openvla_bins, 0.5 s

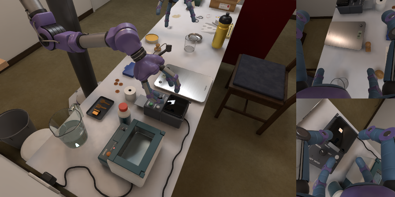R 75 -29 760, 57 71 41, -44 69 -57, 87, tips 0 -53 179, 53 0 179, 0 53 179, -53 0 179. L 152 -441 953, 2 100 -3, -92 1 -40, 195, tips 0 110 179, 110 0 179, 0 -110 179, -110 0 179. Camera 1473, 1 -64 -77

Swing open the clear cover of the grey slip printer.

142 154 147 123 136 122 113 128 128 128 128 128 128 128 128 128 128 128 128 128 128 128 128 128 128 255 128 128 128 128 128 128 128 128 128 128 128 128
